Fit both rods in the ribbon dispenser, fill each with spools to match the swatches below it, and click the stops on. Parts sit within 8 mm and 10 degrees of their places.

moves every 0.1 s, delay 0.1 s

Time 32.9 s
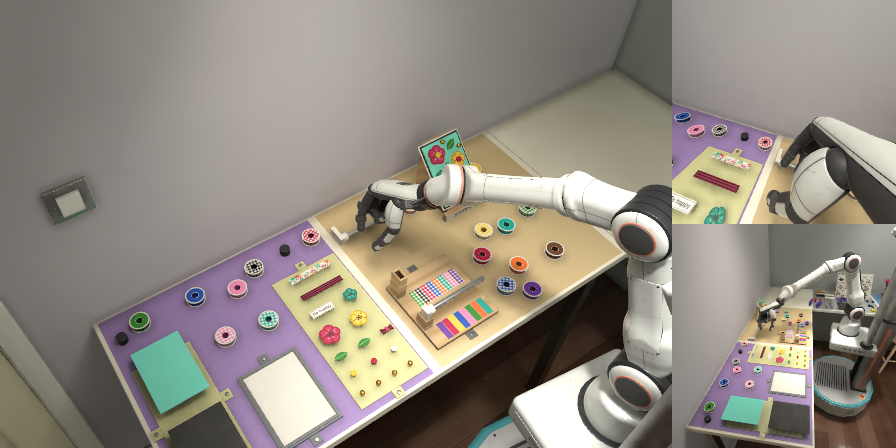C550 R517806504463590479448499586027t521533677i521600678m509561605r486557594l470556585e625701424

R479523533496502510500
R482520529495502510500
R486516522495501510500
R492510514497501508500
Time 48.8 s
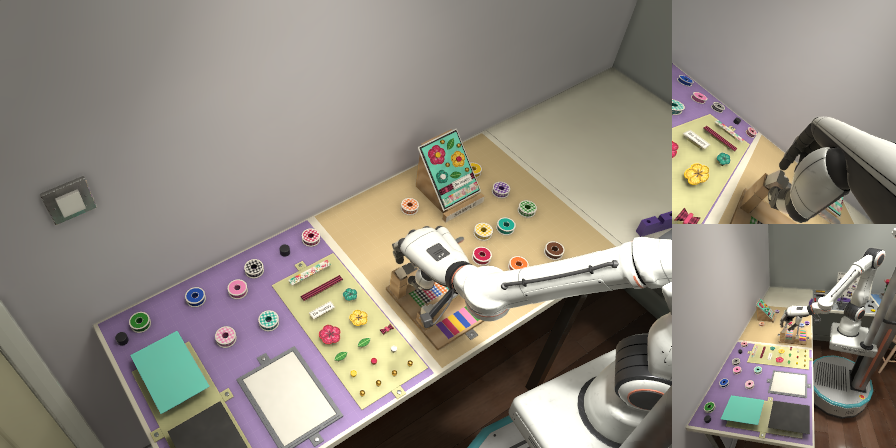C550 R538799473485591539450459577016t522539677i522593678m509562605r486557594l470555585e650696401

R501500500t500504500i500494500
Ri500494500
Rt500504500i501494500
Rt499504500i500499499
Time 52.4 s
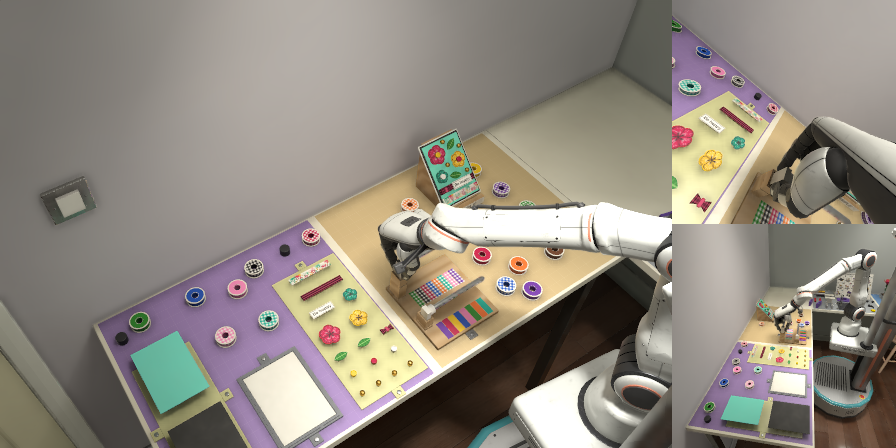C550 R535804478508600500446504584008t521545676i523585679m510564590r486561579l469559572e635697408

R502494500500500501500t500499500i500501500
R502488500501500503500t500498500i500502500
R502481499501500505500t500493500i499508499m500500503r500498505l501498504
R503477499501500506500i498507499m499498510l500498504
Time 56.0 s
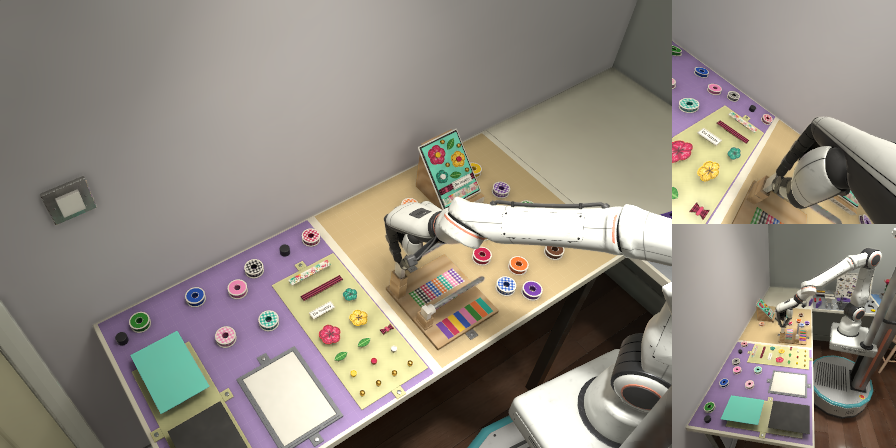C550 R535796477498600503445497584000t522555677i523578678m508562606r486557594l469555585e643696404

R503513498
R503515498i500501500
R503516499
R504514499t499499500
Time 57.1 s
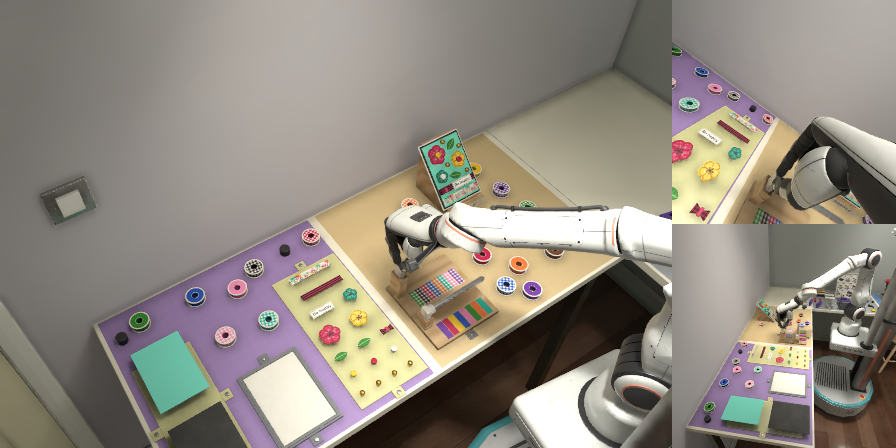C550 R535797477497600504445495584000t522554676i523578678m508562606r486557594l469555585e642696404

R506523499t501515495i502486495r500500496
R505524499t501513496i502486495m500500495r500500496l501501496
R504523499t501510497i502488496m501500495r500500496l501501496
R505521498r500500496
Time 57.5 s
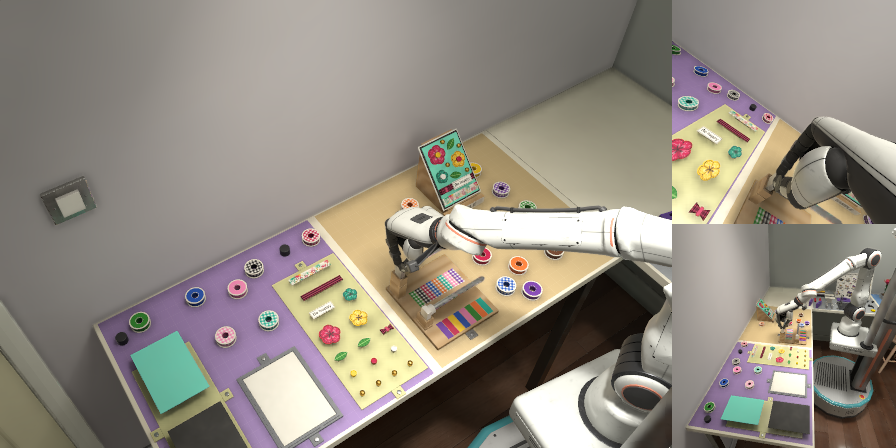C550 R535799477496600504446495584000t522558675i523578677m509561601r486557590l470556581e642696404

Rt501509497i502489496m500500496r500501496l500501497
Rt501508497i502490496m500500496r500501496l500501497
Rt501507498m500500496r499501496l500501497
R504515499i501491497m500500496r499501496l500501497
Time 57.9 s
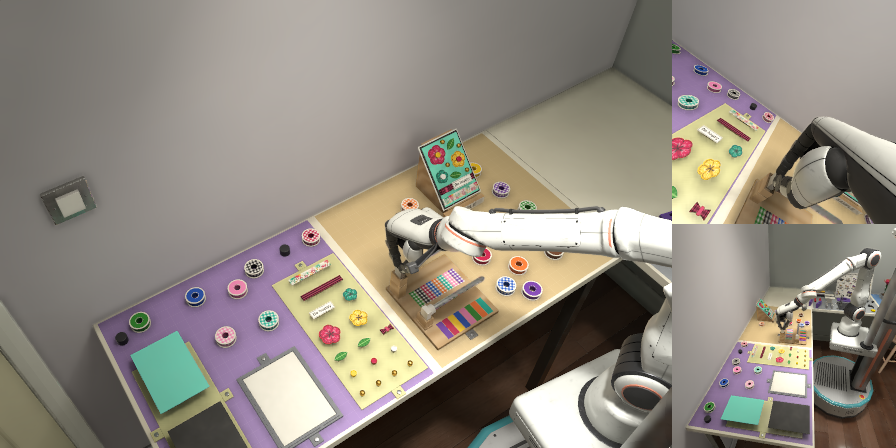C550 R536800477496600504446495584000t522558675i523578677m509562595r486558585l470558576e641696404

R502507500t501510497i502487496m500501496l500501497
R501497501t501511496i502486495r500501498
R501486501t501502498i501495497m500500502r500500502l501499502
R502476501t500484501i499513500m500500506r500499508l501498505
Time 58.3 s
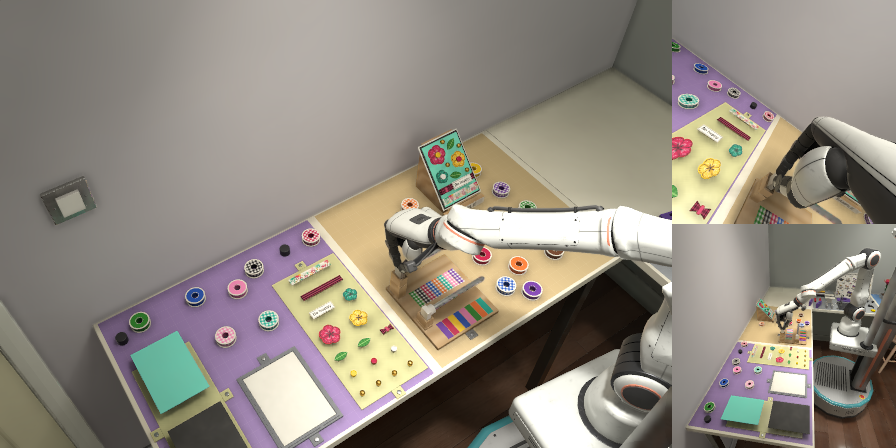C550 R536800477498600502446497584000t522559675i524578678m509563591r486559581l469559573e641696404

R512477500500505497500t500473502i498526502m499499512r500499507l500499507
R523487500500510493500t499473502i497526502l500499505
R533497500500513490500m500501505r500500503
R540502501500515489500i499505500m500500503r500500503l500500502
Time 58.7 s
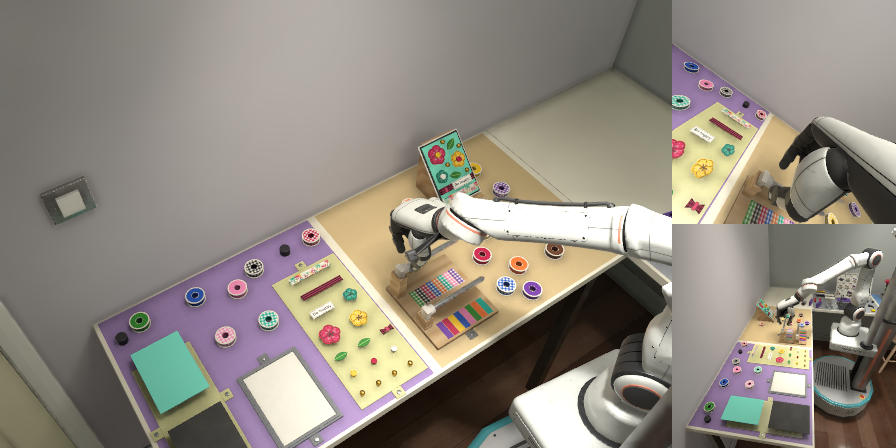C550 R541792477503600502452499588023t522536677i522599678m509561602r486558588l469557580e645696403

R547508502501516488500m500500503r500500503l500500502
R551512502501516488500t500499500r500500503l500500502
R552516502500516487500r500500503l501500502
R551517502500516487500l501499502
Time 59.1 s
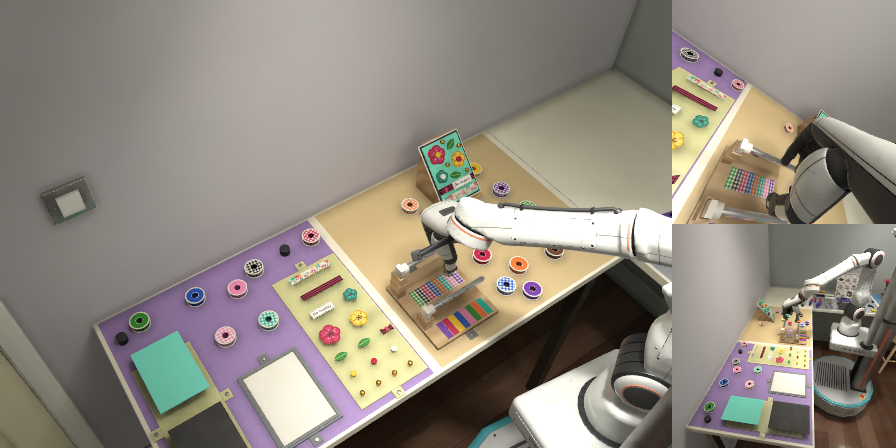C550 R561795477518598500474505596032t521529677i521604678m509561605r486558591l469557582e648696401

R551520503500516487500
R550521503500515488500
R550523503500516488500l500499501
R550523503501516487500
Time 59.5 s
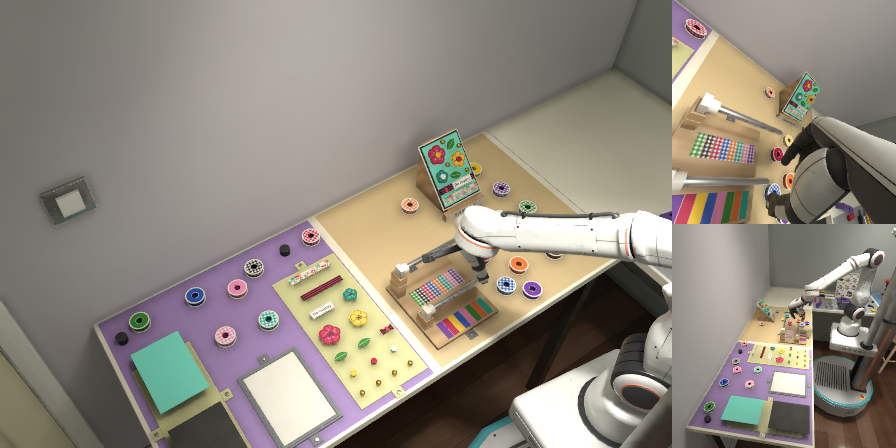C550 R583803478533594494498507600032t521529677i521604678m509562605r486558594l470556584e647696401

R548523503501515487500
R545522503501515488500
R541521503501516488500
R534518503500515488500
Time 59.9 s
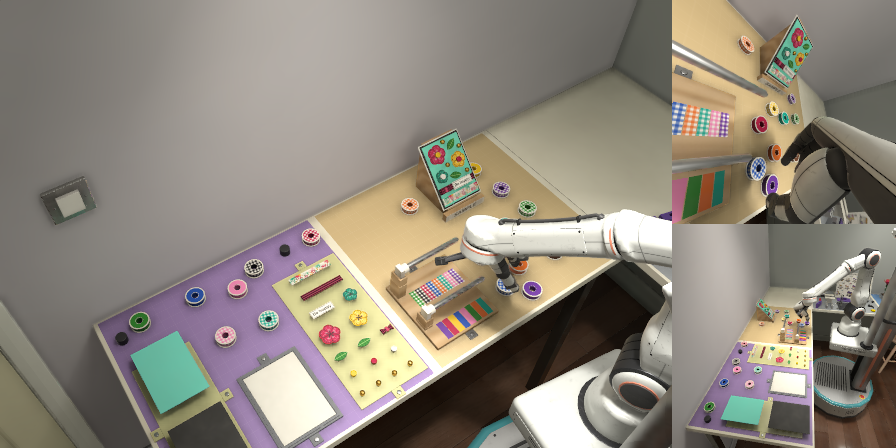C550 R604812478546588485523505597033t521529677i521604678m509562605r486558594l469555585e641696405

R523513503500512490500
R514508502501509492500
hold
R502501500500501498500
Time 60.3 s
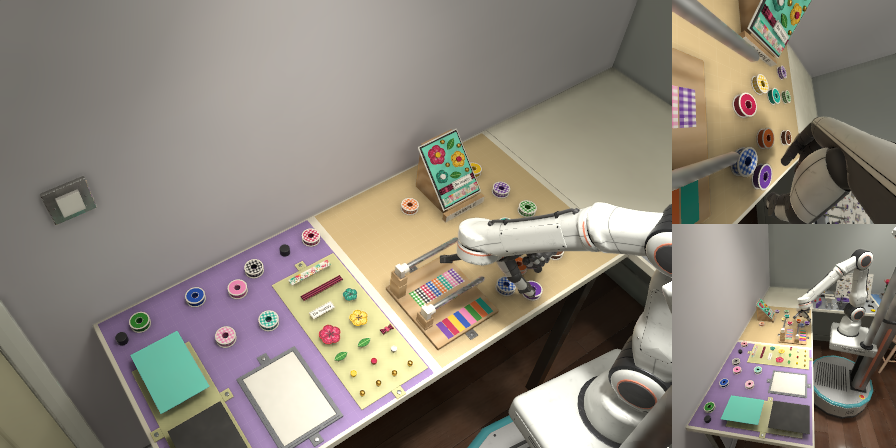C550 R614817479553581475541501591033t521529677i521604678m509562605r486558594l469555585e633698413

hold
hold
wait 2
R501500499
hold
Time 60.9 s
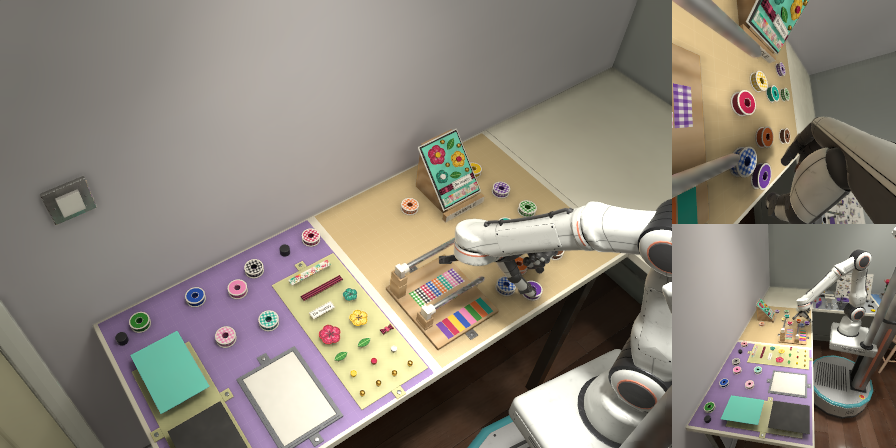C550 R615817479554580475542500591033t521529677i521604678m509562605r486558594l469555585e632698414

hold
hold
R501506500
R500513500
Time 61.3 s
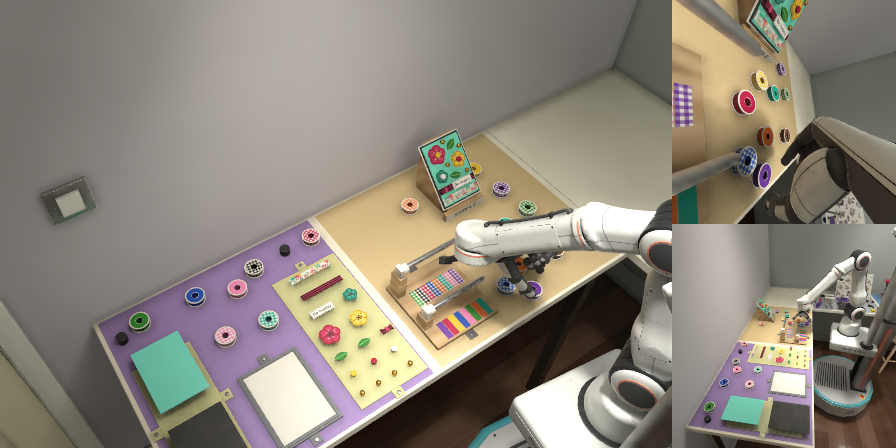C550 R615818479554580475542500591033t521529677i521604678m509562605r486558594l469555585e632698414

R500517500
R500516500t500503500i500496500
R501513500t500505500i500494500
R501509500t500505500i500494500
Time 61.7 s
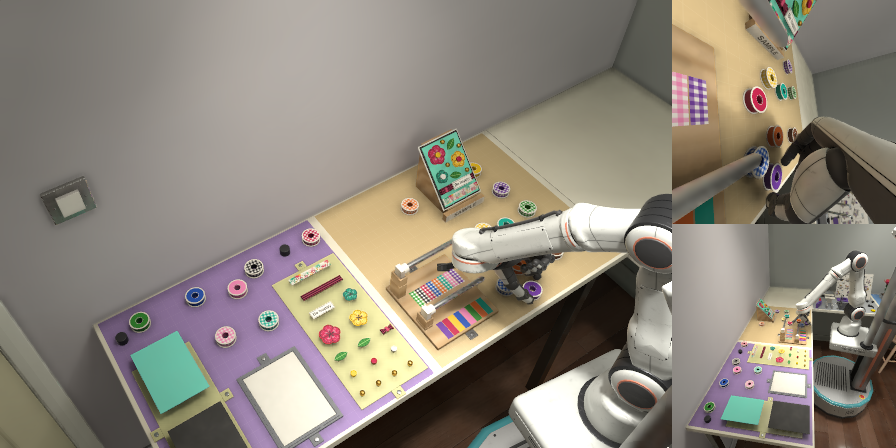C550 R615825479555580475542500591030t521530677i521602678m509562605r486558594l469555585e628699417

R501504499t500504500i500494500
R501501499t500499500i500497500
Rt500502500i500495499l501500499
Rt501507499i501492498m500500496r500500496l501501497
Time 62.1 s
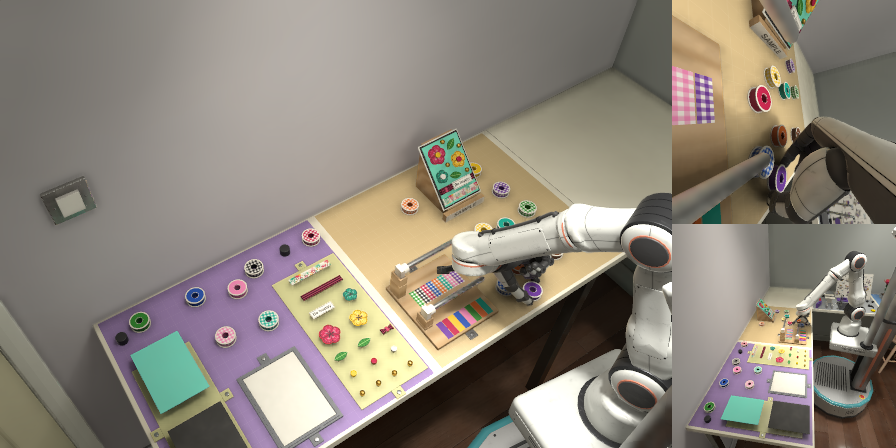C550 R615827479555580475542500591026t521533677i521598679m509562605r486558594l469555585e626700418

R501499500t501511498i501490498l501501496
R501494500m500500495r500500496l501501496
R501488500500500501500t501511498i501490498m500500495r500500496l501501496
R501484500499498506500r500500496
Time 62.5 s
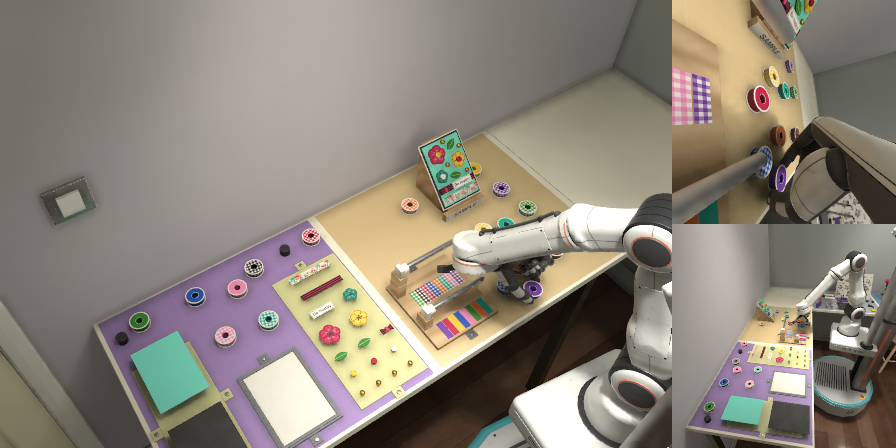C550 R615825479554580475542500591024t522534676i522597678m509562600r486557589l470556580e627699417

R501483500498495511500m500500496r500501496l500501497
R501483500498494515500m500500496r500501496l500501497
R500485500497494516500
R499486502497493517500m500500496r499501496l500501497
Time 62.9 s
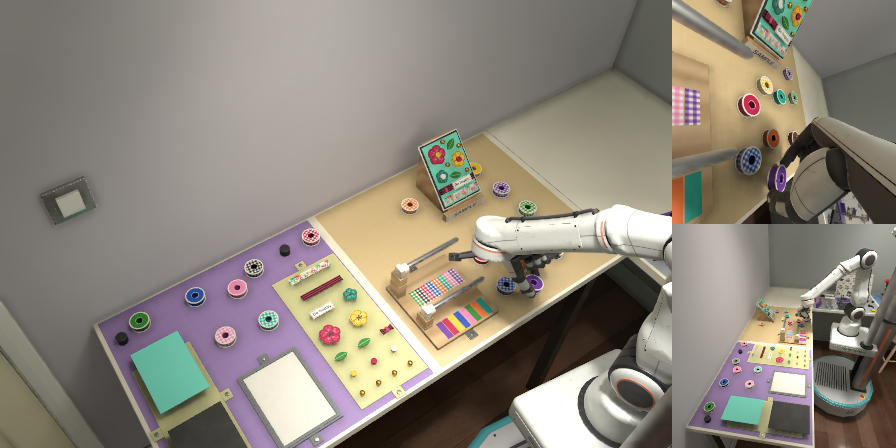C550 R614819479541588476535509593024t522534676i522597678m509562595r486558584l470558576e639696408

R498488503497493517500m500501496l500501497
R497490503497494517500
R496492503497494517500m500502498r500502498l500501498
R495492503498494518500
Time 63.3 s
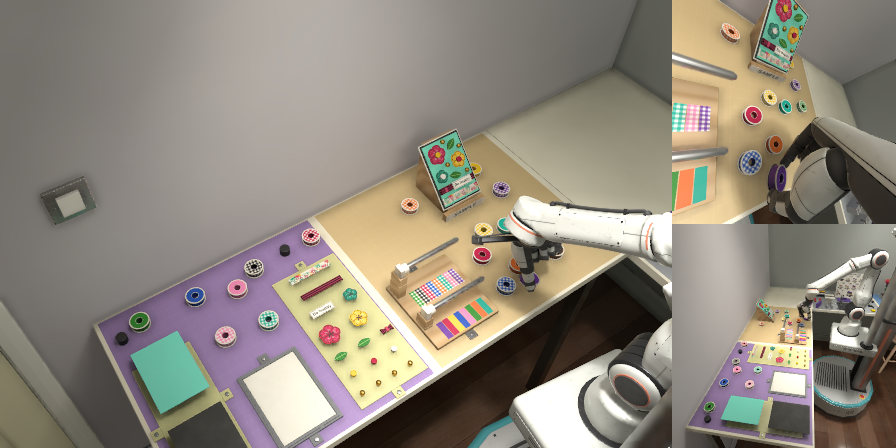C550 R611815480521594474521522595024t522534676i521597678m509563590r486559581l469559573e652696395

R494493503498494518500
R494495504498493517500
R493496505497493517500
R493497504497494517500
